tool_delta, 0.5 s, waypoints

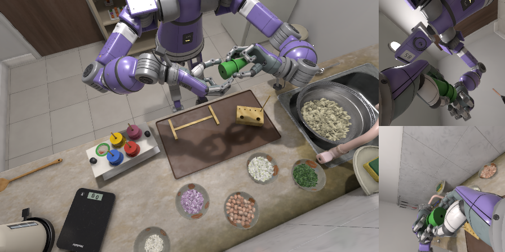R 93 456 402, 87 0 50, 46 35 -81, 52, tips 15 13 125, 24 80 125, 6 80 125, -10 40 66. L 124 456 420, -89 -4 -45, 42 28 -86, 33, tips 15 -22 124, 24 -70 125, 6 -70 125, -10 -43 56. Base. Camera 855, -2 90 44, 100 2 0

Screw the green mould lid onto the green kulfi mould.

R501500500500501469494t500500500i500494500m500496499r500500499 L500500500499496438485t503471491i498517495m500515495r500501501 B500500500
